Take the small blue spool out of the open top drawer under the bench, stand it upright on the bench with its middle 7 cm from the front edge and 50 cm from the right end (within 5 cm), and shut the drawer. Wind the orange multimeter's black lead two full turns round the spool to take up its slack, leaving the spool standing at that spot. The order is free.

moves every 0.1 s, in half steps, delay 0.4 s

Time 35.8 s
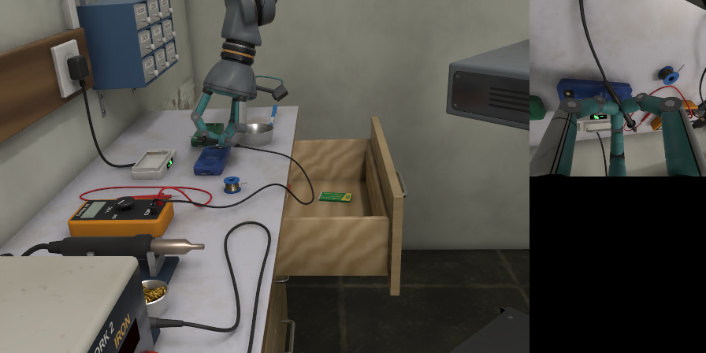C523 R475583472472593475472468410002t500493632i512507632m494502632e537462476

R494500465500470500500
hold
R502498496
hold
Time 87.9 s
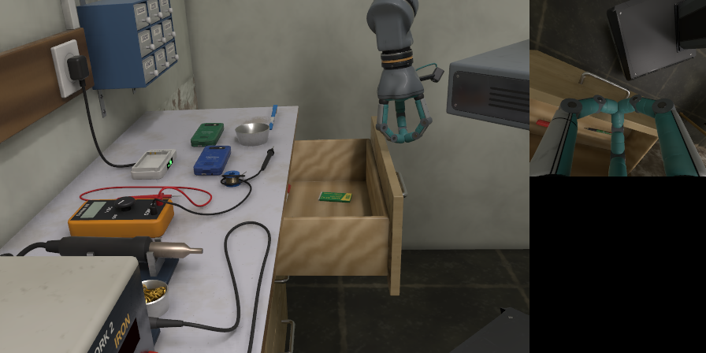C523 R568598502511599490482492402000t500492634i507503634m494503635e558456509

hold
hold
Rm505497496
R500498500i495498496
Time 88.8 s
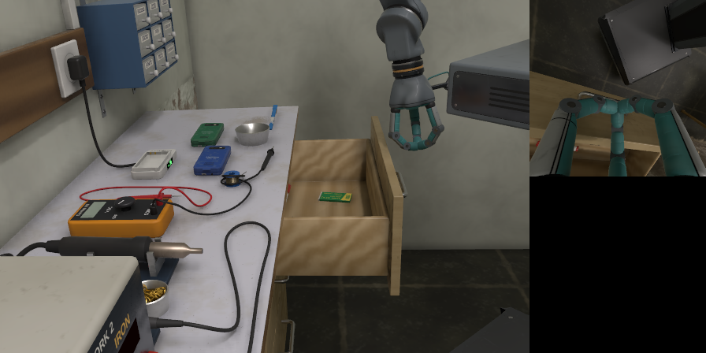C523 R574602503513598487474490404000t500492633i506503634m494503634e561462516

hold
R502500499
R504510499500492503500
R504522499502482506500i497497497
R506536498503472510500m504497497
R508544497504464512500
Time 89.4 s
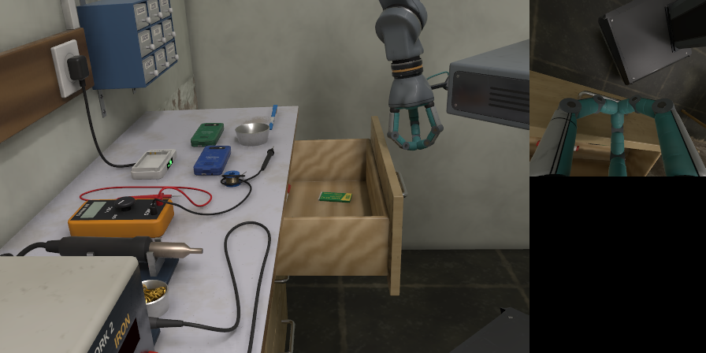C523 R573602503513598487474491404000t500492633i506503633m494503634e560462516

R508548497505460514500
R508550497507458512500
R508552497508458514500
R508550497508458514500
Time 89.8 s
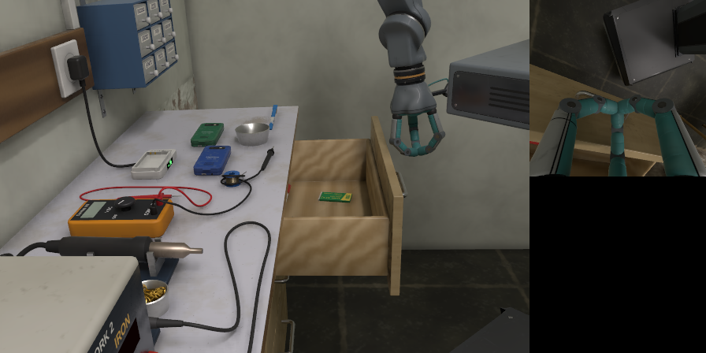C523 R574606503511599489486491401000t500492633i506503633m494503634e560465517

R503546498508460514500t500502498
R494538499511466514500
R478528501512476519500
R462518503510484523500i497498497m503498497
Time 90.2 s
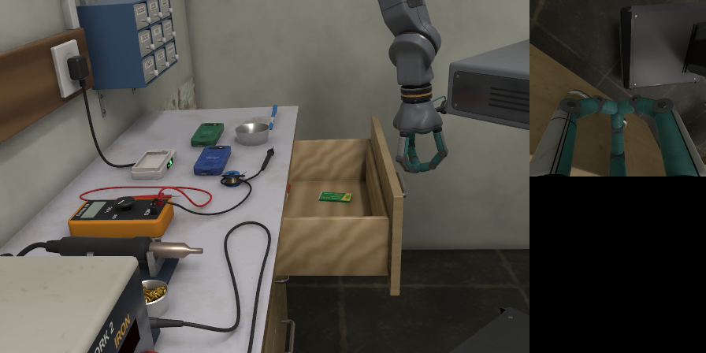C523 R575617503504600495515495401000t500492633i506503633m494503634e557478521

R454508505509492528500
R448504507508496534500
R446504505510498537500
R446502505510500540500i497498498
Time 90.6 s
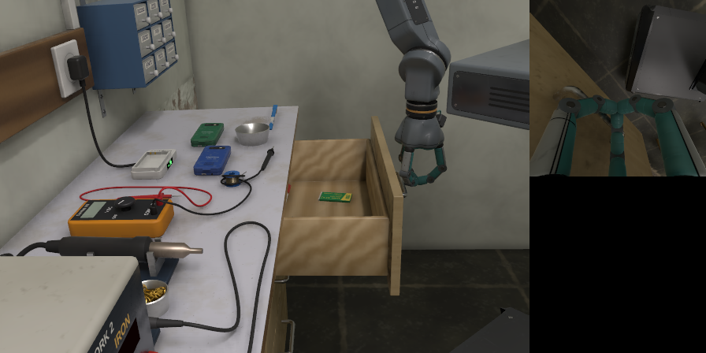C523 R572623503495600501531503405000t500491632i507503633m495503633e555486522

R446502505511500542500t500502499
R449502505509502543500
R448502507508502544500m501498498
R448502507506502545500i498498498
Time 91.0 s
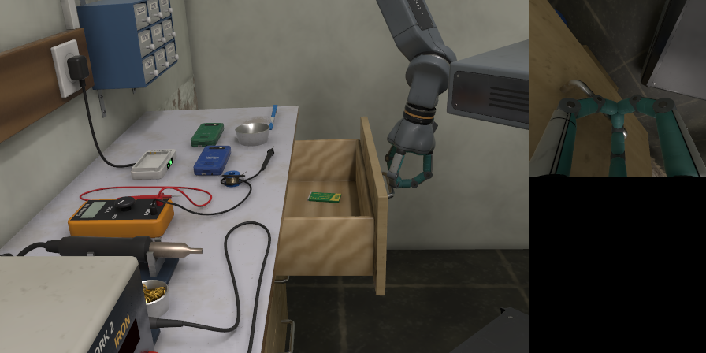C523 R563623504477597505532513406000t500492632i507503633m495503633e556489523

R448502507506502545500
R448502507506500545500
R446500505507500542500m501497498
R440500507506498538500
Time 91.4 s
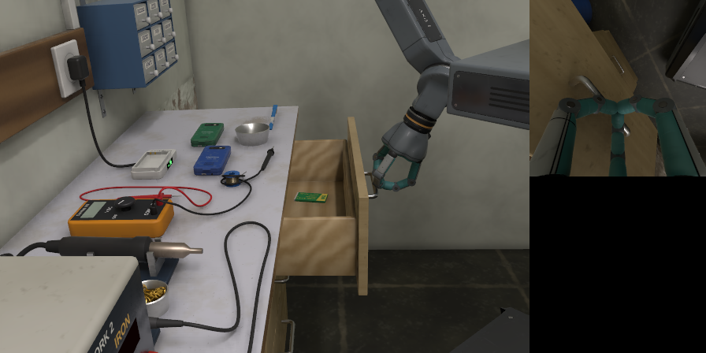C523 R553623505451587511526526407000t500492632i507503633m495503633e558500527

R420500507506496531500
R398500511505496524500
R382500513505498516500
R377500512502500513500
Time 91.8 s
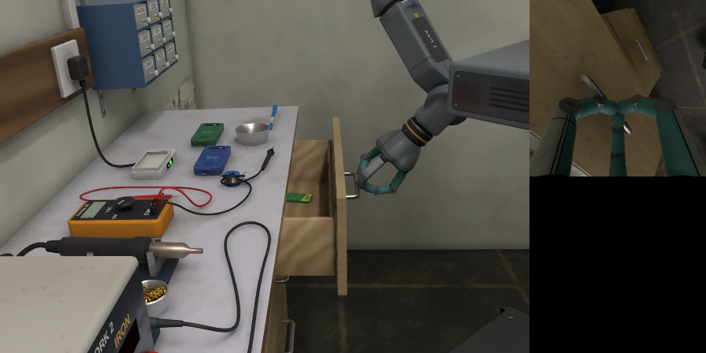C523 R543623506431571514519536408000t500492632i507503632m494503632e560511528

R380500512500502510500
R388500511499504508500
R414498509
R442498506
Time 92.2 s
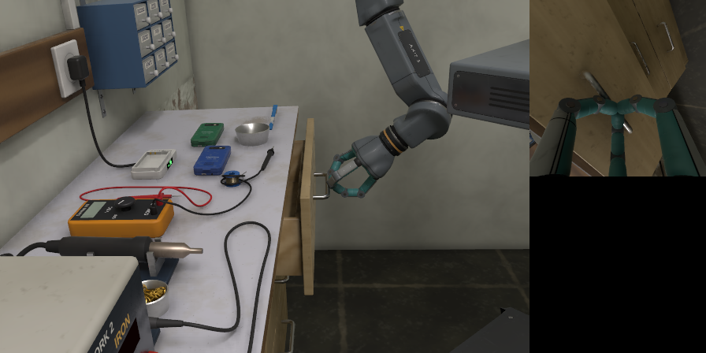C523 R527623508423563514516540410000t500492632i507503632m494503632e554512522

R468498504m501498498
R480498503
hold
hold
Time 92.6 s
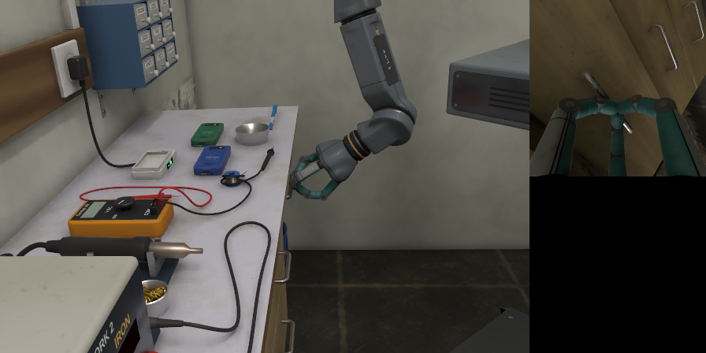C523 R508623510421559515513540409000t500492632i507503632m494503632e544509511

R496500501t500501500
hold
hold
R527496490t500499500i499498499m500499499
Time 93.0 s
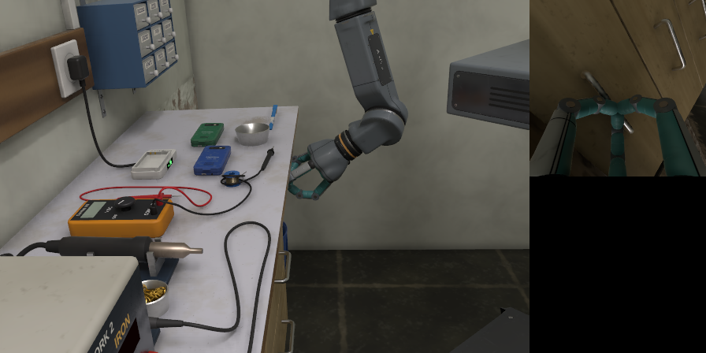C523 R506623510421559515513540409000t500492631i507503632m494503632e543508510

R557490480t500496501i503501500m495501500
R585478464t500483502i517508501m482509501
R590466453500498497500t500480501i523512501m477512501
R587452443499496496500t500481501i519510501m482511501
R579448439499494496500t500490500i510506500
R555458454499494496500t500496500i502503500m497502500
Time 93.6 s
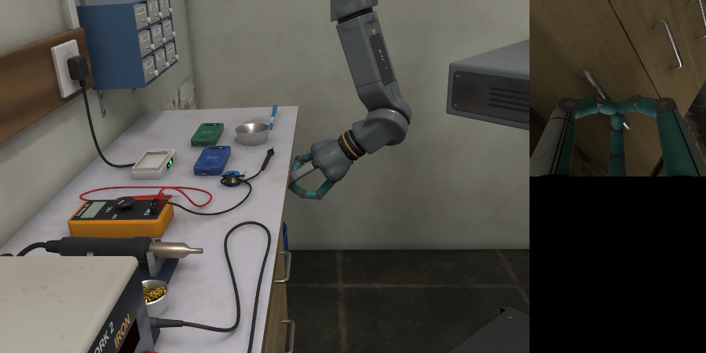C523 R511622508421559515513540409003t500489632i508503632m491504632e544509511

R528478474499496498500m500501500
Rt500501500
R502498499i499500500m501500500
Rm501500500
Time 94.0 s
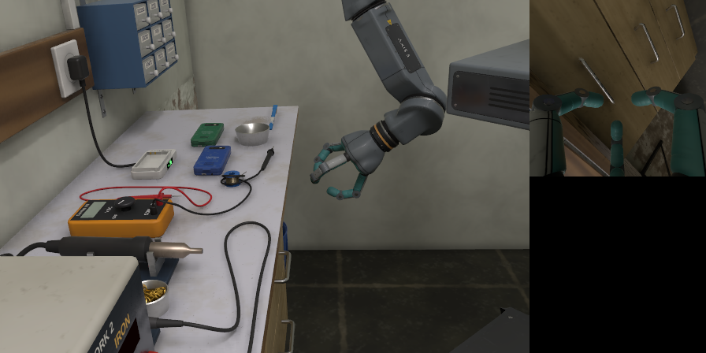C523 R524615500422561514515540409047t500469633i528514633m472515633e545507512

Ri499500500m501500500
Rm501500500
Ri499500500m502500500
hold
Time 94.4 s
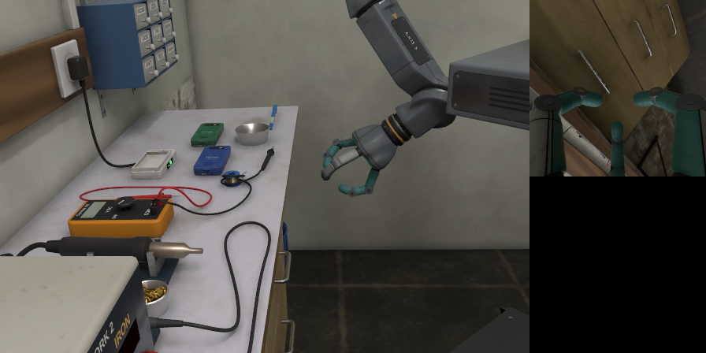C523 R527613497422562512517539410047t500469633i528515633m472516633e545506513

hold
hold
hold
hold
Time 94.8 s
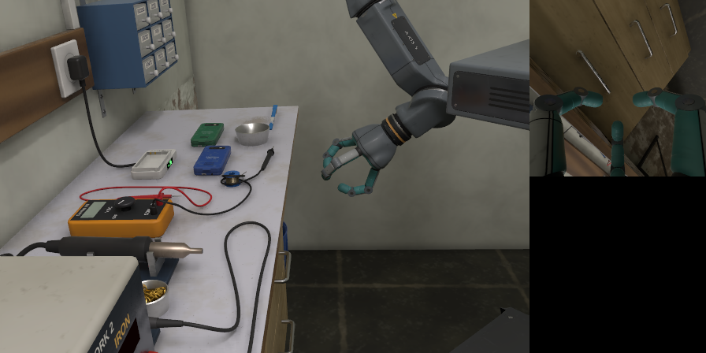C523 R527613497422562512517539410046t500469633i527515633m473516633e545506513

hold
hold
hold
hold
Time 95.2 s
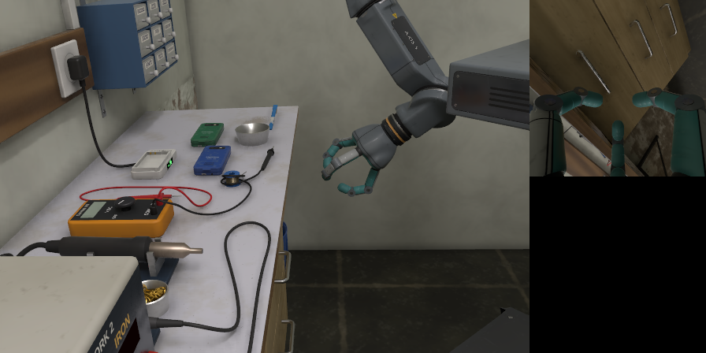C523 R527613497422562512517539410045t500469633i527515633m474516633e545506513

done
